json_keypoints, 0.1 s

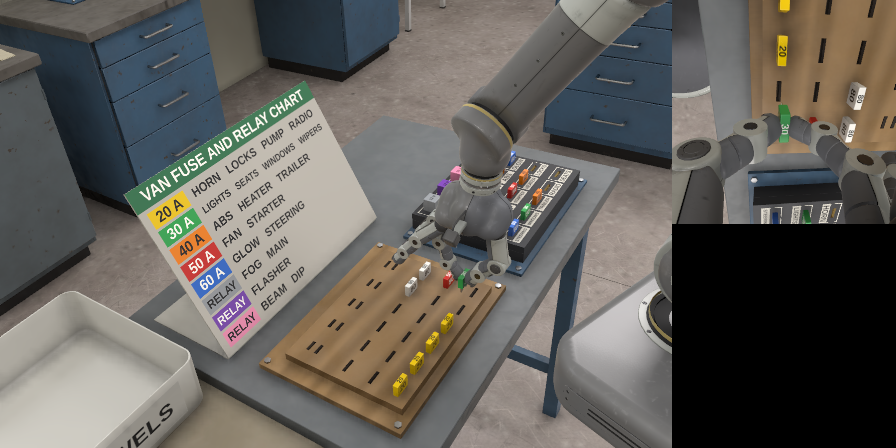R 397 80 79, 10 4 -99, 94 34 11, 1, tips 0 -13 174, 30 107 170, 0 11 177, -30 106 170. Camera -207 689 799, 69 -43 -58, -58 -81 -9
{"arm": {"points": [384.2, 75.5, 198.2, 386.6, 76.3, 77.7, 406.6, 83.5, 80.1], "thumb": [0.0, -13.3, 174.5], "index": [30.3, 106.8, 170.4], "middle": [0.0, 11.4, 177.4], "ring": [-30.3, 106.4, 170.2]}}

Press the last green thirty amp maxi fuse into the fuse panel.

{"arm": {"points": [400.5, 35.0, 219.1, 402.8, 36.0, 98.8, 421.6, 42.7, 100.8], "thumb": [0.0, 18.3, 155.5], "index": [30.3, 98.8, 174.4], "middle": [0.0, -37.3, 141.9], "ring": [-30.3, 98.4, 175.2]}}
